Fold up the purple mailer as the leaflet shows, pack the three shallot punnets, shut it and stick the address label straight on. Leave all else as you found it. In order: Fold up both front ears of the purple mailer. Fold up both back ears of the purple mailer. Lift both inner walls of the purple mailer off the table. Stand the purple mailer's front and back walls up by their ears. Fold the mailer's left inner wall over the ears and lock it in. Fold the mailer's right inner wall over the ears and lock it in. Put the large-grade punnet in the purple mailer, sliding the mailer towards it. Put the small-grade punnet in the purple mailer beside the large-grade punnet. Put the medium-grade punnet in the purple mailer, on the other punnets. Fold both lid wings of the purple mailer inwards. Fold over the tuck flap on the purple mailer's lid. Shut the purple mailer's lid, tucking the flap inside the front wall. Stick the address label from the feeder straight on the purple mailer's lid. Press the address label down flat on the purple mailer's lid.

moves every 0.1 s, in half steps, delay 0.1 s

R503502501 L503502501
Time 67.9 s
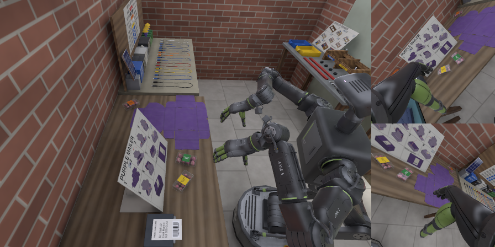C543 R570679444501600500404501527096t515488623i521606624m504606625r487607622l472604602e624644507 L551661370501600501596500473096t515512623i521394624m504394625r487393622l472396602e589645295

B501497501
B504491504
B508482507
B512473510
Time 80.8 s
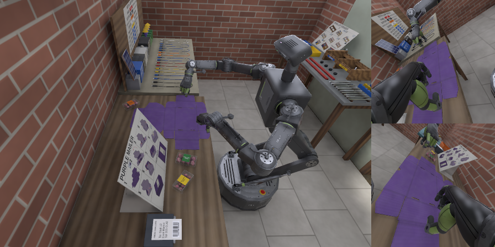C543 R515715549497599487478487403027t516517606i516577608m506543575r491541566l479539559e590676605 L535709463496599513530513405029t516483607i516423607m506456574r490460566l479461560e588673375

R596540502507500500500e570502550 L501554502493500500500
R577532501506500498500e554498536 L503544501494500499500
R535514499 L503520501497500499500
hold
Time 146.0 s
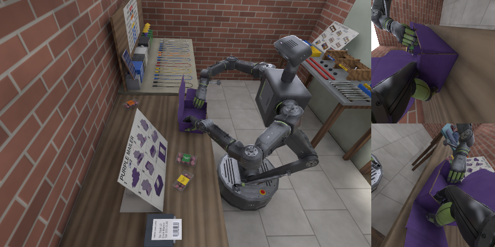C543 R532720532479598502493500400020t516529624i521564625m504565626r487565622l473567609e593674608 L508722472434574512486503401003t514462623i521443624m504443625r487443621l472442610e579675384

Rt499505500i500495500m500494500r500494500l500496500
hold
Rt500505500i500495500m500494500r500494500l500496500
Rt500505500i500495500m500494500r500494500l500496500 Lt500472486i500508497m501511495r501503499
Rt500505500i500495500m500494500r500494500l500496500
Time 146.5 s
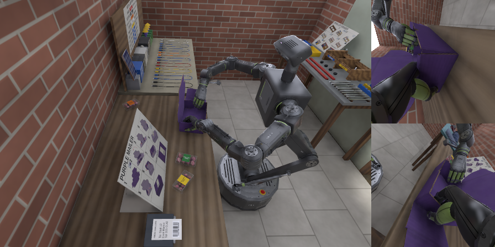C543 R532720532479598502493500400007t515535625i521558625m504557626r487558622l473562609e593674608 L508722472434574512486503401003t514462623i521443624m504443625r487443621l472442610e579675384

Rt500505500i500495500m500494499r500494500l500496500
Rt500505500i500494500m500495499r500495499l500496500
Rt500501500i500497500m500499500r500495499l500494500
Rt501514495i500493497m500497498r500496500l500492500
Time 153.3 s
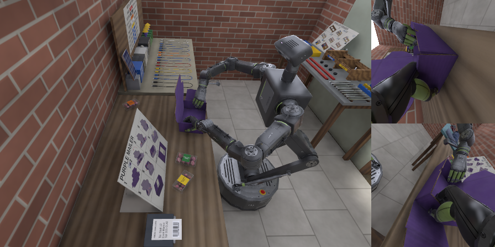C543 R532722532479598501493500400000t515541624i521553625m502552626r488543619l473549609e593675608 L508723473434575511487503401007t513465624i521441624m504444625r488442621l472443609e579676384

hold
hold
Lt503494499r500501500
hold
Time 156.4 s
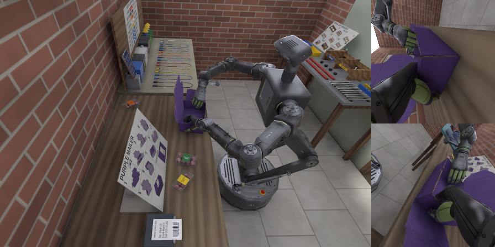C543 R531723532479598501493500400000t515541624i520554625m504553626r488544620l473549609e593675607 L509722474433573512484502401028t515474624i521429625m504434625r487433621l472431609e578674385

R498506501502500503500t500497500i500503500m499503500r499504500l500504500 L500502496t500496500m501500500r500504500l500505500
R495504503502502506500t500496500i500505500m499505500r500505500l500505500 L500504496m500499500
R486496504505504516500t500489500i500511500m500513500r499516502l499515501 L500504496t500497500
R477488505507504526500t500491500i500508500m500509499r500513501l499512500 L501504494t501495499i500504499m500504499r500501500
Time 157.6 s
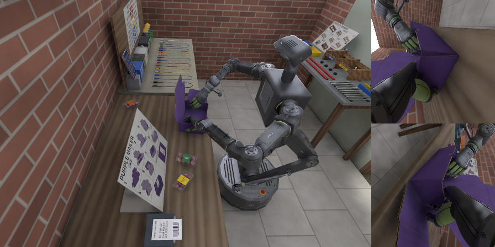C543 R521722533429569518482508402020t515529624i521565625m504564625r487564622l472567609e599680610 L508722472434574513483502401014t514465623i521435625m504438625r487439621l472437609e579674384

R494512499505502518500 Lt502493498i500503499m500505498
R494514502 Lt502494498i499502499m500504498
R492514503 Li499501500
R491512501 Li500503500m500505499r500502500l500501500
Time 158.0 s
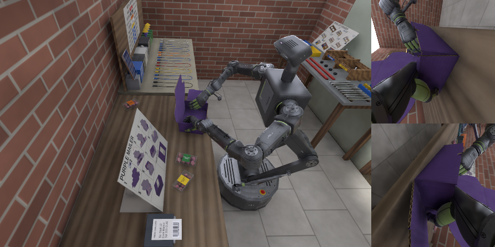C543 R519724533425563520481508402020t515529624i521565625m504564625r487564622l472567609e600683610 L508722472433574513483502401015t515466623i521434625m504437625r487439621l472437609e579674384

R494510502 Lt502491498i500504500
Li500505499
Rt500501501 Lt502489497m500506498
Li500505499m500507498r500502500l500502500
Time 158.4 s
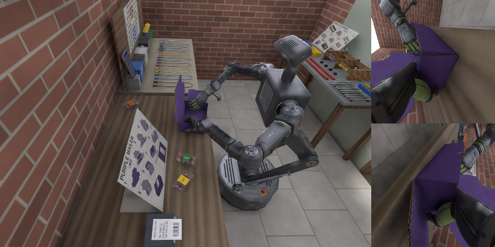C543 R519724533425563520481508402020t515529624i521565625m504564625r487564622l472567609e599683609 L509722472433574513483502401014t515466623i521436625m504438625r487440622l472438609e579674384

R497510502 Lt501494499i500502500m500505499
R495510503 Lt501495499i500501500
R491510504 Lt501496499m500503499r501502499
R489512505 Lt501496499i500500499
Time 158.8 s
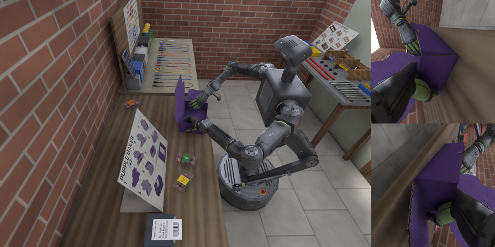C543 R518724533425563520481508402020t515530625i521565625m504564625r487564622l472567609e599683609 L509722472433574513483502401015t515467624i521436625m504439626r487441622l472440609e579674384

R489512505 Lt501498500i500499500m500502499
Rt500500499 Lr499500500
Lt501499500r500499500
hold
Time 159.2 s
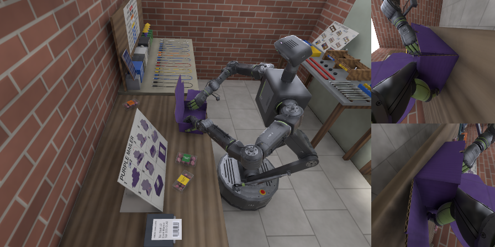C543 R517725533425563520481508402020t515530624i521565625m504564625r487564622l472567609e598683609 L509722472433574513483502401016t515468624i521435625m504439626r488440622l472440609e579674384

Lt501500500r500501500
Lr500501500
R496508505501500509500 Li500499500m500502499
R493506504501500513500t499499500
hold
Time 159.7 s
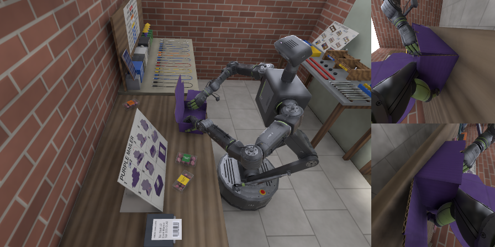C543 R516724533423560520480507402020t515529624i521565625m504564625r487564622l472567609e599684609 L509722472433574513483502401017t515468624i521434625m504439626r487441622l472440609e579674384

R498510504502498506500 Lt500499500
R498510504t500500501 Li500501500
Lt500498499
Rt500499500i500496500m500495500r500494500l500495500
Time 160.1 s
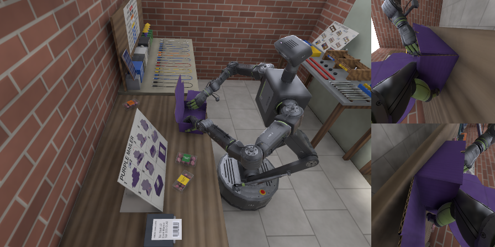C543 R516724533422559520481507402021t514528625i521565625m504564625r487564622l472567609e599684609 L509722472433574513483502401017t515468624i521435625m504439626r487441622l472440609e579674384

Lt500499500
Ri500495500m500494500r500494500l500495500 Lt500498500
Ri500495500m500494500r500494500l500495500 Lt500496499i500501500
Ri500495500m500494500r500494500l500495500
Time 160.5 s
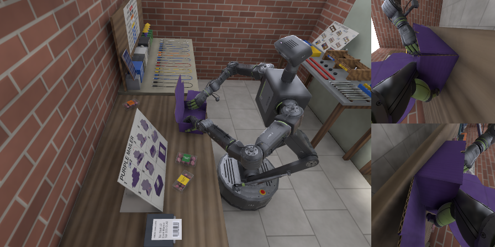C543 R516724533422559520481507402015t514527624i521558625m504556626r487556622l472560609e599684609 L509722472433574513483502401016t515468624i521435625m504438626r487441622l472440609e579674384

Ri500495500m500494500r501494500l500494500 Lt500497499m500503499
Ri500495500m500495500l500494500 Lt500498500
Ri500495500 Lt500499500
Rt501508499i500497499m500498499r500496499l500495500
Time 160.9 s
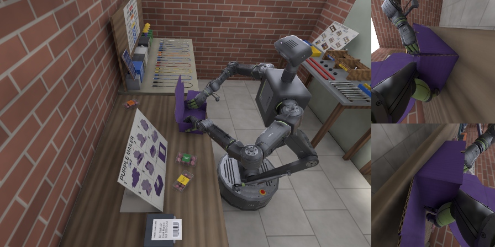C543 R516724533422559520481507402009t514527624i521553626m504551626r488551622l472553609e599684609 L509722472434574513484502401016t515468624i521435625m504439626r487441622l472440609e579674384

Rt502521494i500492496m500496497 Lm500502500
Rt504531488i499487493m501493496
Rt504530486i499488493m501492495r501494497 Lt500499500i500499500
Rt504529487i499487493m501489494r501492496l500499500
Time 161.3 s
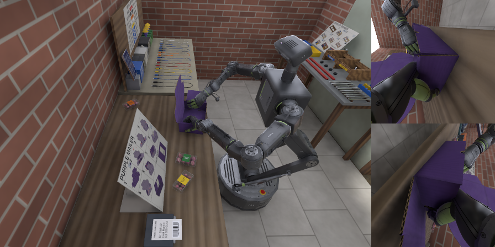C543 R516724533422560519481507402000t515536622i518549623m505550625r487551622l472550609e599684609 L509722472433574513484502401016t515468625i521435625m504439626r487441622l472440609e579674384

Ri500486494
Rt503527488
Rt503528487
Rr502493497
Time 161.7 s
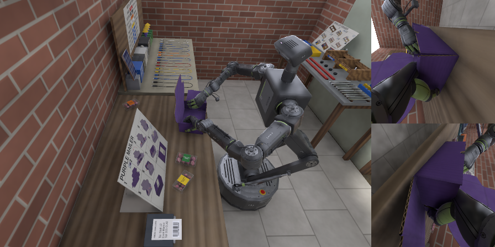C543 R516724533422559519481507402000t516536623i523547624m507549624r486550622l472549610e599684609 L508722472433574513484502401017t515468625i521434625m504439626r487441622l472440609e579674384

R500512507501502502500
R500516507501502497500
R502520506500502496500
R503524508500502493500
R503528508500502488500
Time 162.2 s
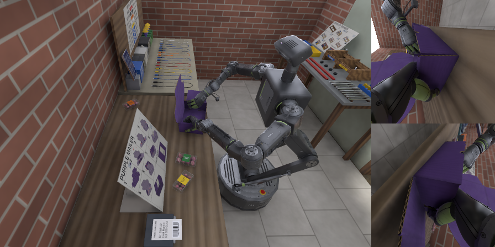C543 R516724533423561519482508402000t515535623i523547624m507549624r487549622l472549610e598684608 L509722472433574513484502401016t515468625i521434625m504439626r487441622l472440609e579674384

hold
R501524509
hold
hold
L496504500t501495498i500503499m500503498
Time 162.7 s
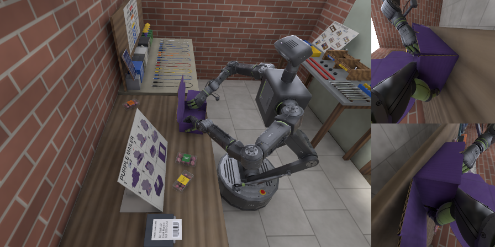C543 R516725532425563519482508402000t515535623i523547624m507549624r487549621l472549610e598683608 L509722472433574513484502401016t515468625i521434625m504439626r487441622l472440609e579674384

Rt505529487i496487493m498491496r502493497 L491504501t501487496i500507498m500505498r500502499
Lt502480493i500510497m501507497r500503499
Rt504530486i497488494m500492496r501496498 L497504502503502501500t502480492i499509497m501507497
Lt501485494i500504499m500505498l500501500
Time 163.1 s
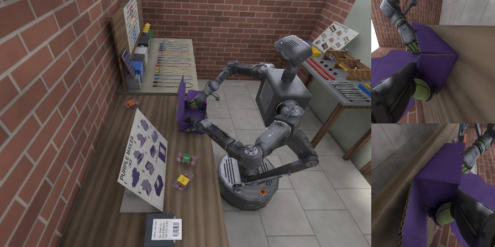C543 R517725532425564519482508402000t514536623i520548624m503549624r488549621l472549609e598683608 L507722472434574513484502401005t516463623i521443623m504443624r487443621l472440609e579674384

Lt501483494r501503499
Ri501486492m499491495 L502504503501502502500t501482493i500503499
Li500504499m500505499l500501500
Lt501481493l500502500
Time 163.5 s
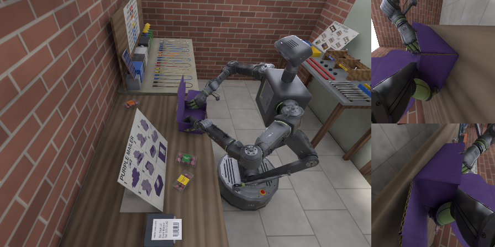C543 R517725532426564519482508402000t513536623i521548623m502549625r487550621l472549610e598683608 L507722472434574512484502401005t515463623i521443623m504443625r488443621l472442609e579674384

Rt507529486i499487493r501496498
Lt501483494
L500510504t501486495i499502500m501504498r500502499
L500516504t500488496i499501500
L502520503t500489496i499500500m500502499l501500500
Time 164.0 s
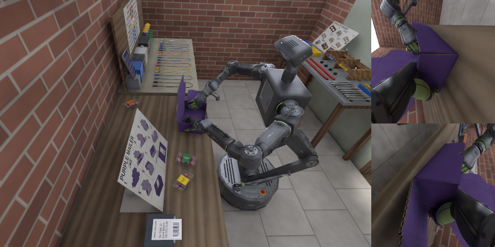C543 R517725532426564519482508402000t513536623i520548623m502549625r487550621l472549610e597683608 L507722472433574513484502401005t515463624i520443624m504444625r488443621l472443609e579675385

L501526502t500490496i500499500r500501500
L501530502t501491497
Rm503489495r501497499 L501534502r500499500
L499536503r500501500
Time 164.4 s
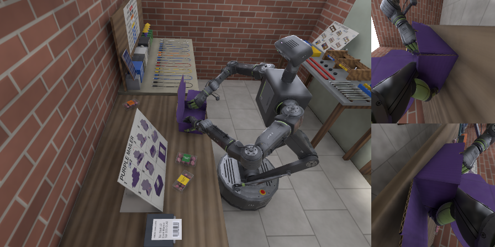C543 R517725533426564519482508402000t513536623i520548623m502550625r487550621l472549610e597683608 L507723472434574512485503401006t514464623i520442624m504444625r488443621l473443609e578675385

L501536502r499500500
L501536502
Lt503491497
Ri499487494m503489493 Lr501501500
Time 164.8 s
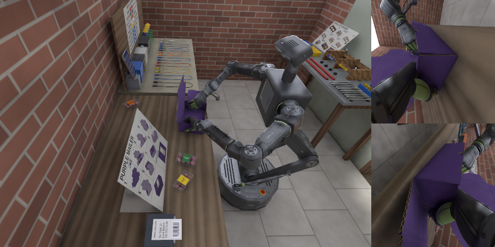C543 R517725532426564519482508402000t513536623i520548623m502549625r488550622l472549610e597683608 L508723472435575512485503401007t513465624i520442624m504444625r487443621l473443609e578675385

hold
Lt503491498
Ri496490495m499491495
hold
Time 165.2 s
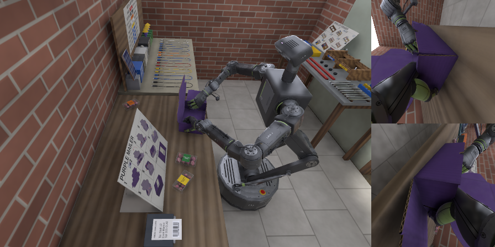C543 R517725533426564519481508402000t514536623i523548624m506549624r488550622l472549610e597683608 L508723472435575513485503401007t513465624i520442624m504444625r488444621l473443609e578675385

Ri496489494l501498499 L498538501
Rt506528487i499486493m500489494
L500540500
Ri502485492l500499500
